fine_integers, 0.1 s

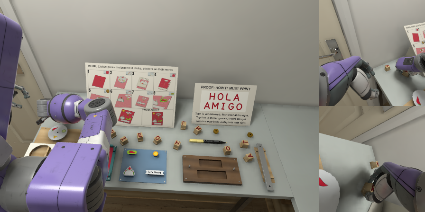R 579 48 28, 21 -50 -84, 92 39 0, 25, tips 15 26 124, 23 66 125, 6 65 125, -10 40 66. L 539 257 131, 6 -45 -89, -98 14 -14, 41, tips 15 -19 124, 24 -75 125, 6 -75 125, -10 -40 66. Base. Camera -134 -351 894, 67 -1 -74, 3 -100 5
57894,4777,2844,14482,21972,-4314,2484,1533,2586,12450,2335,6617,12516,598,6524,12501,-1004,4030,6644,53909,25709,13085,18234,-21682,5820,4068,1510,-1890,12400,2370,-7465,12521,604,-7451,12515,-996,-4022,6593,0,0,0

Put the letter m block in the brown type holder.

57854,4863,2818,14487,21985,-4293,2237,1533,2686,12450,2435,6617,12516,698,6524,12501,-1004,4028,6619,53926,25736,13057,18233,-21680,5821,4077,1520,-1919,12431,2379,-7400,12530,628,-7421,12524,-996,-4021,6586,8,12,1
